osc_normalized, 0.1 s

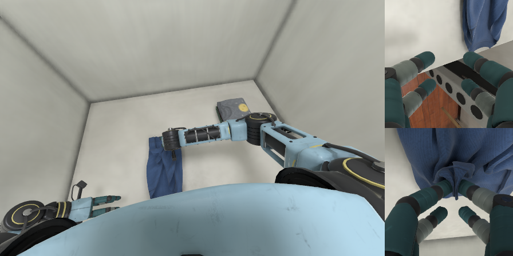R 417 46 854, 43 10 -90, -5 99 9, 0, tips 18 -2 131, 19 15 131, -19 20 131, -19 -9 131. L 165 291 900, 0 -61 -79, 1 -79 61, 30, tips 19 23 131, 19 -23 131, -19 -24 131, -19 24 131. Base. Camera 117 -11 1481, 49 -10 -87, -19 -98 0

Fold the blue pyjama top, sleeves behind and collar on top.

[-0.003, -0.001, -0.001, 0.000, 0.000, 0.000, 1.00, 0.000, 0.000, 0.000, 0.000, 0.000, 0.000, 0.000, 0.000, 0.000, 0.000, 0.000, 0.000, 0.000, 0.000, 0.000, 0.000, 0.000, 0.000, 0.46, 0.000, 0.000, 0.000, 0.000, 0.000, 0.000, 0.000, 0.000, 0.000, 0.000, 0.000, 0.000, 0.000, 0.000, 0.000]
